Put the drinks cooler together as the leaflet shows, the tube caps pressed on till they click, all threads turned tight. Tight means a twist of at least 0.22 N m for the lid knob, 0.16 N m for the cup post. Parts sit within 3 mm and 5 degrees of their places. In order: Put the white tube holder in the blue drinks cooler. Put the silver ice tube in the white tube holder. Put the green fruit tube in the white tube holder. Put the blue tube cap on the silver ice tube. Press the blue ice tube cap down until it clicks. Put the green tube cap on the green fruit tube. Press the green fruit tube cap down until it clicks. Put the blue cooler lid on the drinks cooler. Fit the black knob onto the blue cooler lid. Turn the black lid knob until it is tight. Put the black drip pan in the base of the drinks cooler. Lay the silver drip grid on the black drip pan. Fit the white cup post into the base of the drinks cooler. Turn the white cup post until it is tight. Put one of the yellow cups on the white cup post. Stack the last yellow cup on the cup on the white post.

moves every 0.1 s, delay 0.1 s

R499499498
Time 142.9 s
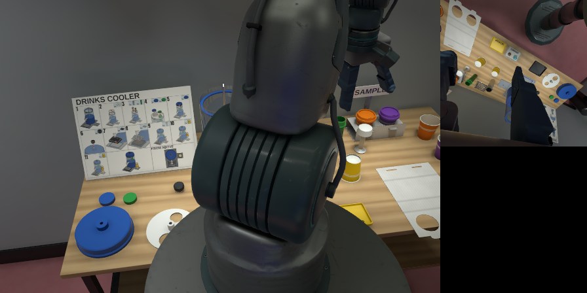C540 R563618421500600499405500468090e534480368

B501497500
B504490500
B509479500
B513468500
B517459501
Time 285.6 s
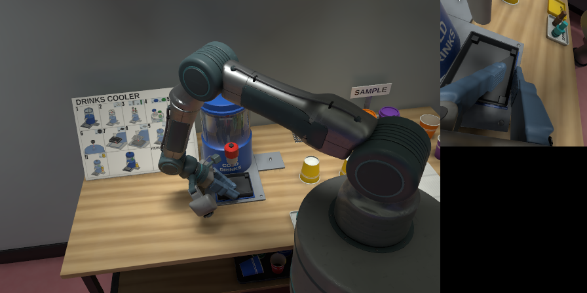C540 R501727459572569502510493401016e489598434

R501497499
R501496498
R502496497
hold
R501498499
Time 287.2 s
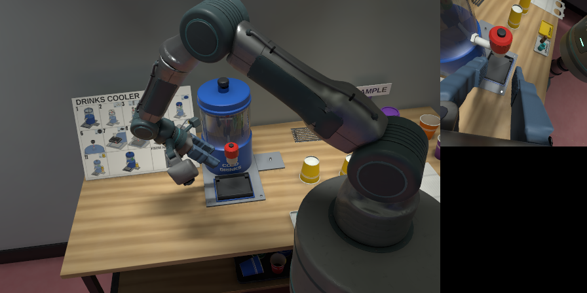C540 R487687458567574511521496402048e495568422

R544455504499502504500
R557464506499506504500
R563473509499508503500
R566483514498510503500
R566490520498511502500
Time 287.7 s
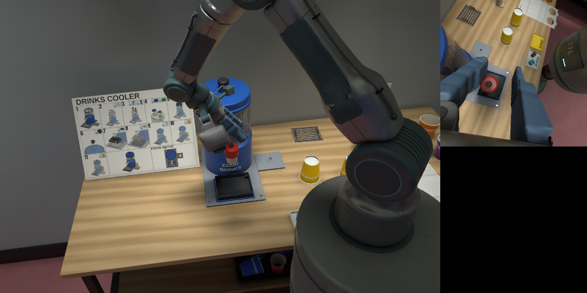C540 R512668462561579505514495401048e516544420

R563497528497512502500
R560503534497512502500
R555510541498511502500
R550515545499510501500
R544521549498509501500
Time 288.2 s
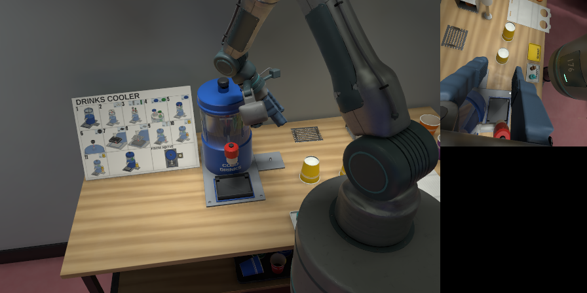C540 R541669479557582489495491401048e535541433

R540525552498508501500
R536529553499506501500
R532532553500504500500
R527536553500502499500
R523541553500501498500
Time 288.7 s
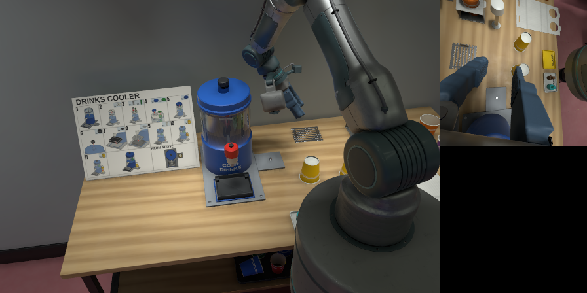C540 R560685508554582479483486402048e545562459

R519545551501498497500
R515548549502495496500
R509549544502492495500
R505548538503490494500
R500540528503490495500
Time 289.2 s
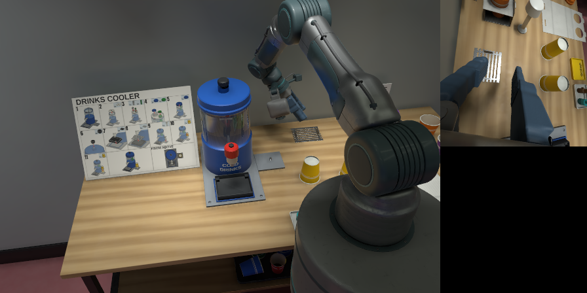C540 R566706530559579483488487402048e547587471

R498530519503492496500
R498517511502495498500
R499508504501497499500
hold
hold
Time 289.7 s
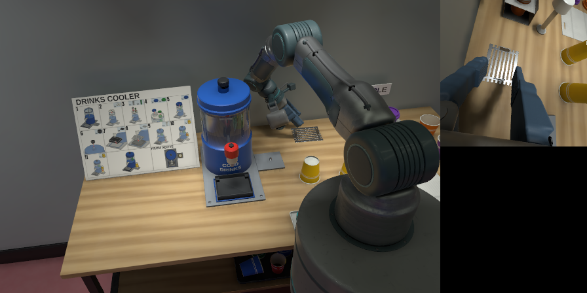C540 R566716537564576490497490401048e544603475

hold
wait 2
R499500499
hold
R499499498
hold
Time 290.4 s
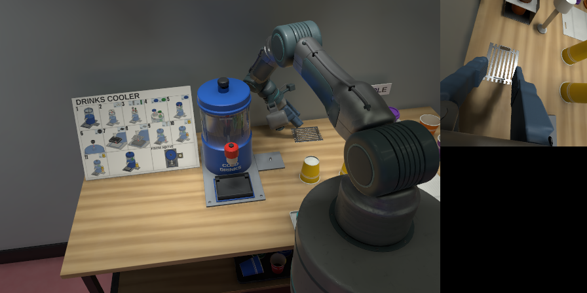C540 R565717537564576491497490401048e544604475

hold
hold
R501508500501500500500
R502517500
R502525499
R501525500
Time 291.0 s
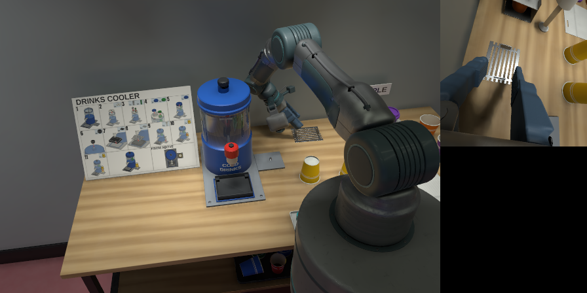C540 R566720537564576491497491400048e544606475

R501522499
R500515500
R500508501
R500504501
hold
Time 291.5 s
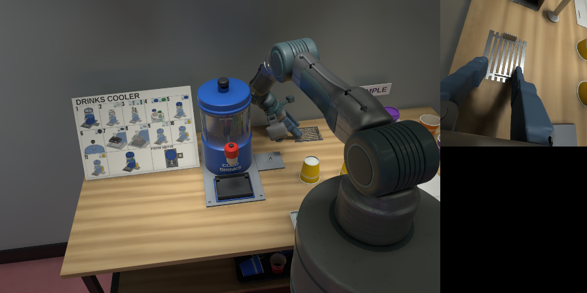C540 R566730537564576491497491400048e544616476

R500499500
hold
R500499499500500500460
R501499499500500500460
R501499499500500500460
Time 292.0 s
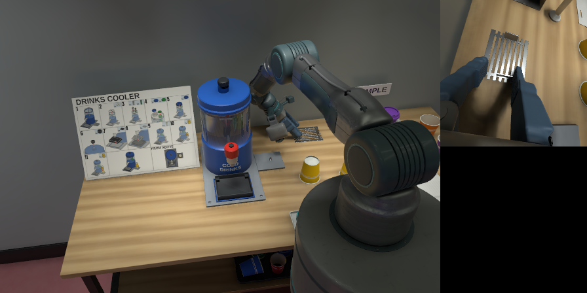C540 R566731538564576491497491400039e544617476

R500499499500500500461
hold
hold
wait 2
R501482498
R501464496
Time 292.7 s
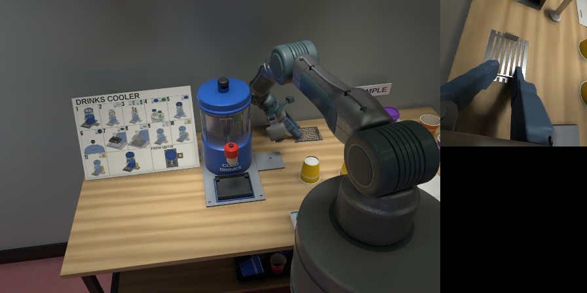C540 R566731538564576491497491400029e544617476

R502447488500503502500
R503443476499506504500
R503445463498508506500
R501452452498509507500
R496460444498508507500
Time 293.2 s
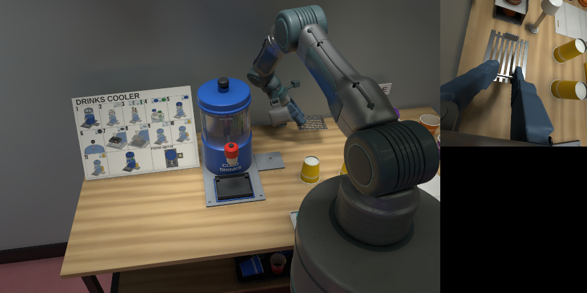C540 R567709530560579488492490401029e546590472

R490467440498506506500
R483474438499503504500
R478479438499501502500
R474484438500499501500
R471489439500497500500
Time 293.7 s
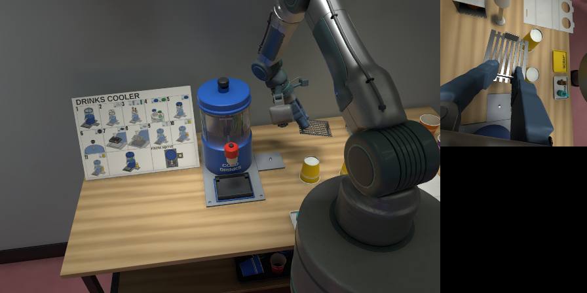C540 R562693501551584483486489402029e546562458

R467493440500495499500
R465496441500495499500
R463499442500494499500
R462501443500494499500
R459504446500494499500
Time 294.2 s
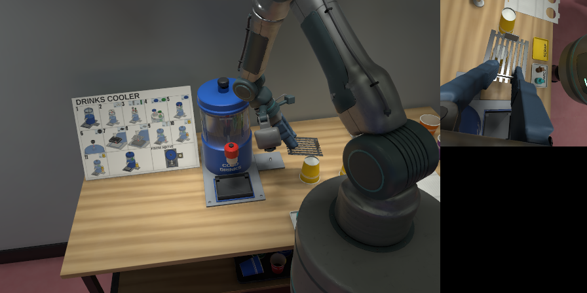C540 R546690472554583489494491401029e533550443

R457507448501494499500
R454511452501494498500
R451514457500494498500
R448519468500495498500
R445524481500497498500
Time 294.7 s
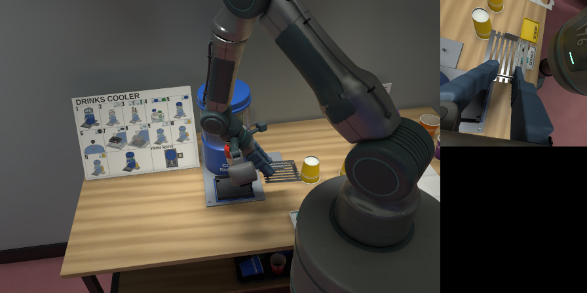C540 R525694447558581497505493400029e512552427

R445528497499499498500
R446531512499500498500
R449531526499501498500
R453530534500502498500
R458527538500502498500
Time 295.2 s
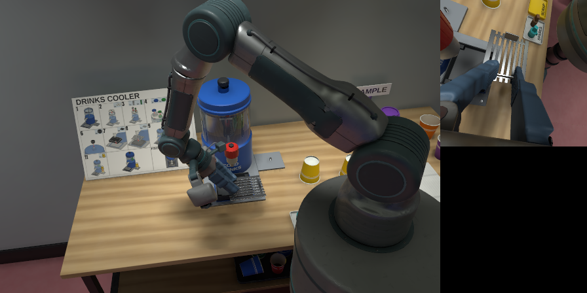C540 R498708447562578498507492401029e495572425

R464523538500502498500
R472516533
R480511526501501500500
R490505514501500500500
R497502505
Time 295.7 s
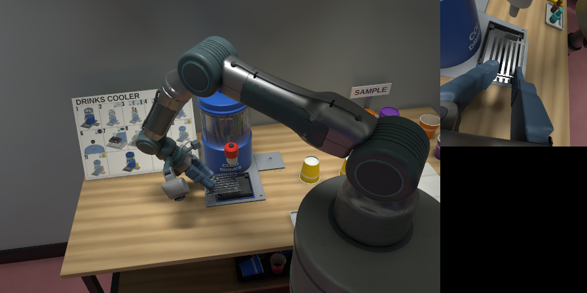C540 R480718464565576495503491400029e489595433

hold
hold
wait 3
R502499500
hold
hold
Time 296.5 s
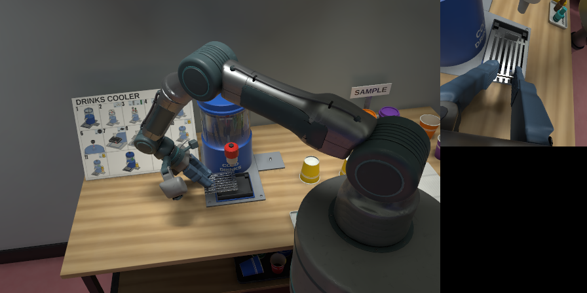C540 R479719465565576495503491400029e489597433

R501498500
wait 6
R509499500501500501500
R517499502503501502500
R523498504504501503500
R522498504504501504500
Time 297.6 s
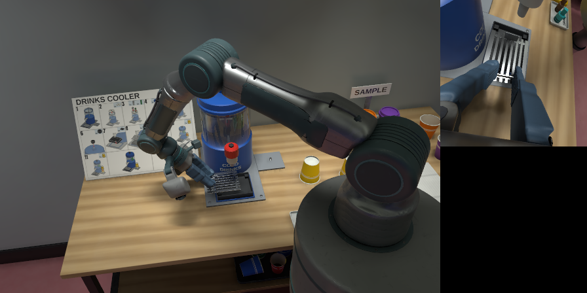C540 R483719466564577496503493400029e490595434

R516499502
R510500501
R506503500501500500500
R504506499
R503507498
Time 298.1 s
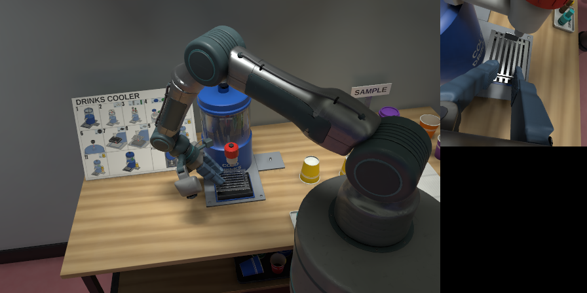C540 R489720467561579499502497400029e493590436

R501505499
R503503498
R504501497
R504501497
R502502498
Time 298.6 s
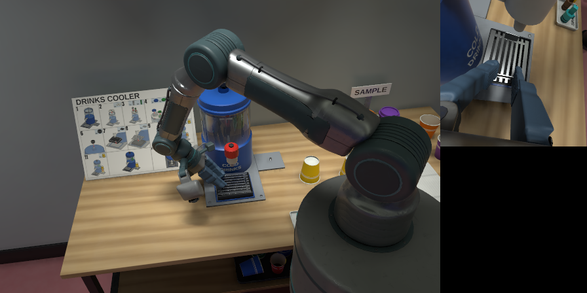C540 R491723467561579499502497400029e493591436

R501503499
R500503499500500500511
R500502500
hold
hold
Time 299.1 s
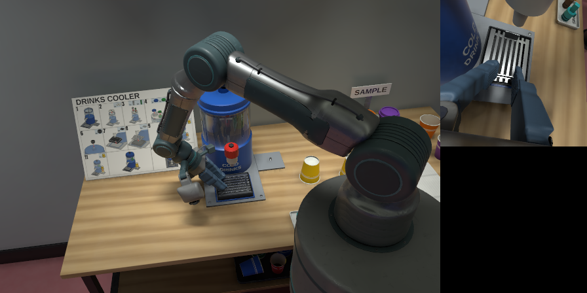C540 R491725466561579499502497400030e492593436

R501498499
R501497497
R501496496
R501496497
hold
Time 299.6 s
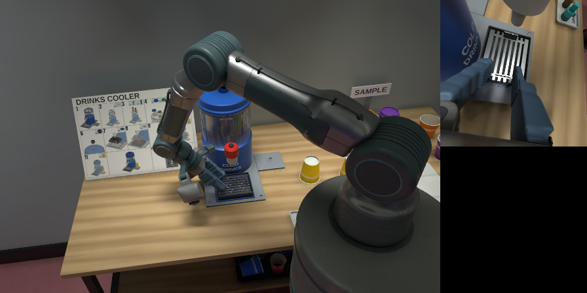C540 R491724466561579499502497400040e492592436

hold
hold
R492484498
R483468497
R476451494500499501500
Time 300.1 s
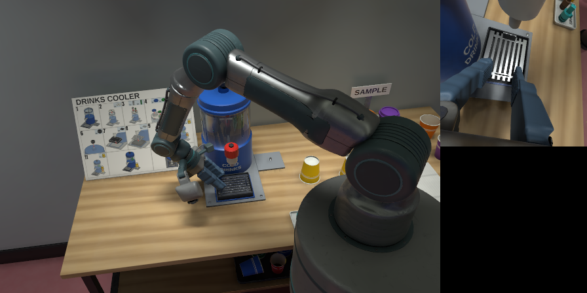C540 R488721465561579499502497400040e492591435

R479443491500498502500
R486436488500496503500
R496435485500495505526
R511439484499494506500
R525445486499493507500
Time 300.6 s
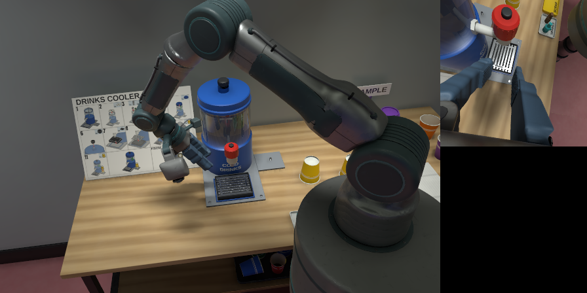C540 R481691460556583503508498400040e497569425

R540455491498494507500
R549465497498496507500
R558478505497498507500
R562488511497499507500
R565496515496500507500
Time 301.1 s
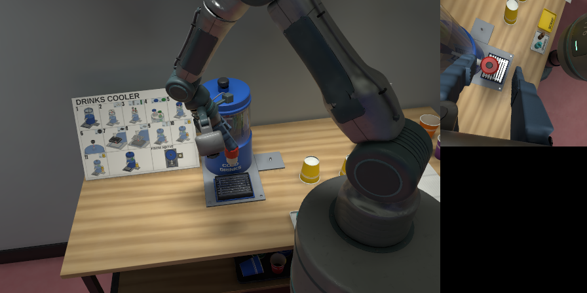C540 R503674458544590504517496402066e518542419

R564501518497500506500
R564505521497500506500
R562507522497500506500
R562509524497499506500
R561510525498499505500
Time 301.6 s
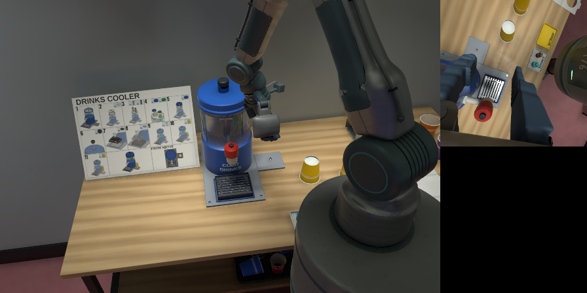C540 R535676469533594498518491402066e539534425

R561511526498499505500
R561512526498498505500
R561513527498498506500
R560514527498498506500
R560514527499497505500
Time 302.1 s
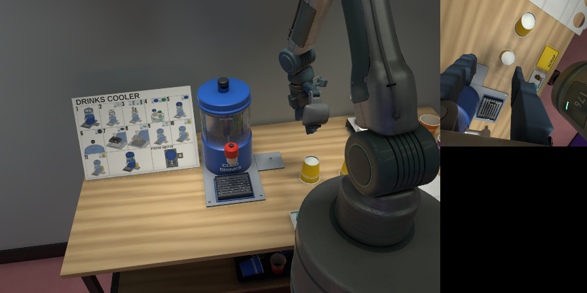C540 R565682482522597494522489403066e558537437

R560515526499497505500
R560515525499497505500
R560515525499497505500
R560515525499496505500
R560515525500496505500
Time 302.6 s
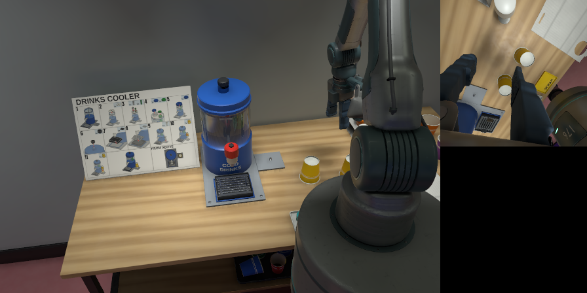C540 R594690495512599491529488405066e578545448

R557514523500496504500
R552513520500497504500
R541510516500498503500
R530507512500498502500
R515503506
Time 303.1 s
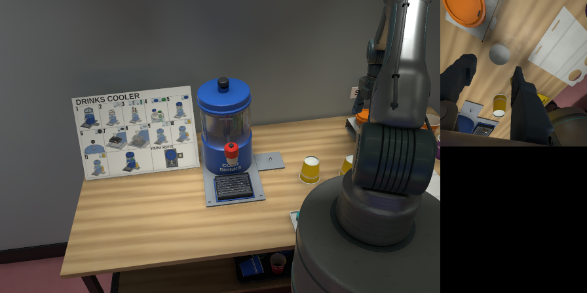C540 R620697506504599490534490407066e597557455

R506501502
hold
hold
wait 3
R498498498
hold
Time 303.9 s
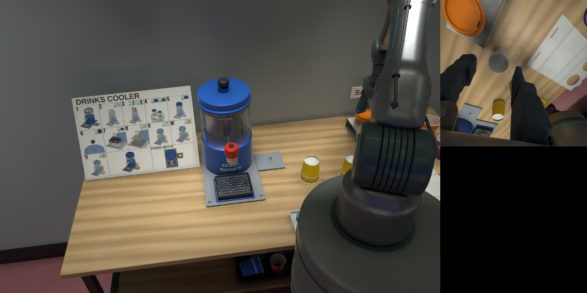C540 R623697507504599490535490407066e600559456

hold
hold
R498507499
R497516500
R496525500
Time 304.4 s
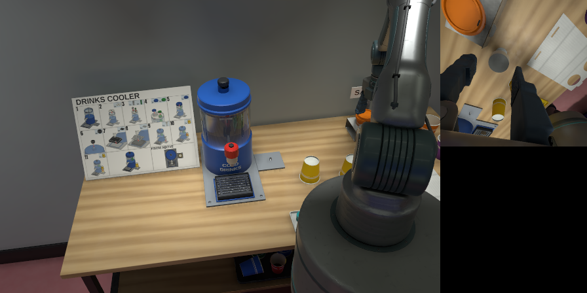C540 R622699507504599490535490407066e600560456

R497527501
R498522499
R499515500
R499507501
R498504501
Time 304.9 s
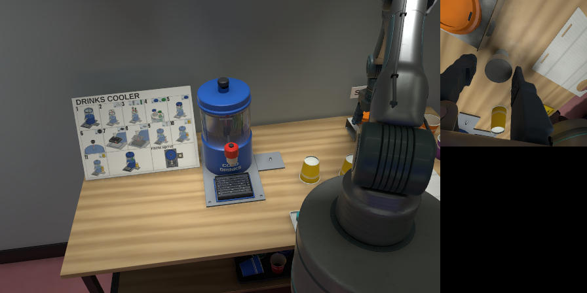C540 R621711508504599490535490407066e601568461

R499501501
hold
hold
R499498499500500500460
R499498499500500500460
R499498499500500500460
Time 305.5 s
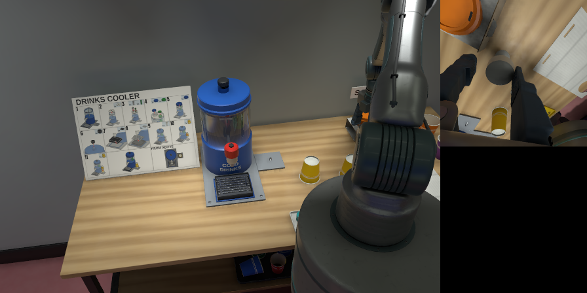C540 R621712508504599490535489407066e601569462

R500498499500500500460
R500498499500500500490
R500499499500500500490
R499499499500500500490
hold
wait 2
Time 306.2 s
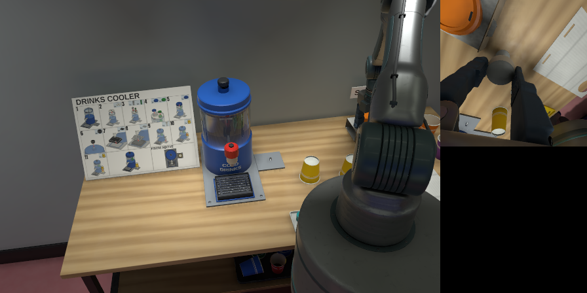C540 R621711509504599490535489407048e601569462

hold
R499487499
R498476498500499500500
R490473497500494500500
R480481494500489500500
R464489492500481500500
